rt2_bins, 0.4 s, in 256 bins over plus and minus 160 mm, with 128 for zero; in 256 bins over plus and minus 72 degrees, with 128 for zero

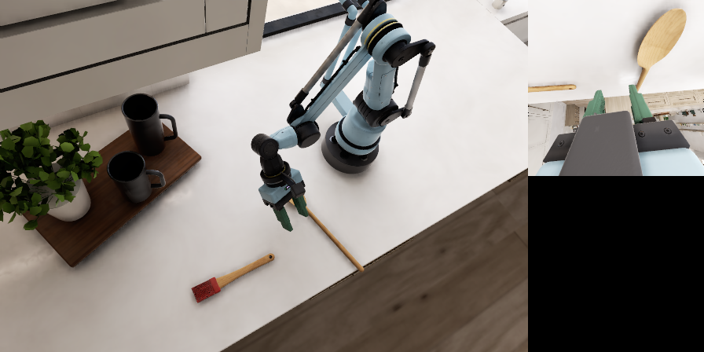R 272 123 51, -16 62 -76, -97 -26 0, 46. Camera 570 300 848, -32 -35 -88, -87 48 12

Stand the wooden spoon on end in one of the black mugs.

0 104 127 129 114 125 126 130
